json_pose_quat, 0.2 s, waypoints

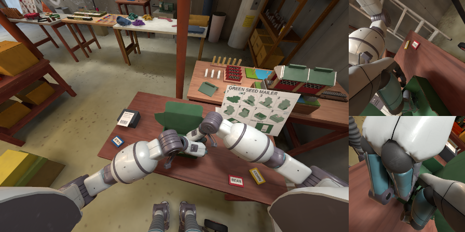R 417 -148 29, 2 -36 -93, 11 93 -36, 6, tips 26 40 131, 28 76 134, 9 57 79. L 365 -111 101, 45 -8 -89, 19 98 1, 16, tips 24 -33 133, 26 -83 135, 8 -54 92. Base. Head 0 54. Camera 122 1 744, 59 0 -81, 0 -100 0
{"right": {"position": [0.417, -0.148, 0.029], "rotation": [0.018, 0.052, 0.982, -0.183], "gripper": 0.006, "thumb": [0.026, 0.040, 0.131], "index": [0.028, 0.076, 0.134], "middle": [0.009, 0.057, 0.079]}, "left": {"position": [0.365, -0.111, 0.101], "rotation": [0.234, 0.095, 0.967, -0.019], "gripper": 0.016, "thumb": [0.024, -0.033, 0.133], "index": [0.026, -0.083, 0.135], "middle": [0.008, -0.054, 0.092]}, "base": [0.000, 0.000, 0.000], "head": [0.000, 0.942]}

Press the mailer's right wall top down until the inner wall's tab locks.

{"right": {"position": [0.416, -0.149, 0.028], "rotation": [0.015, 0.051, 0.981, -0.188], "gripper": 0.000, "thumb": [0.029, 0.058, 0.123], "index": [0.030, 0.062, 0.127], "middle": [0.009, 0.056, 0.079]}, "left": {"position": [0.365, -0.113, 0.096], "rotation": [0.234, 0.095, 0.967, -0.020], "gripper": 0.015, "index": [0.026, -0.083, 0.134]}}
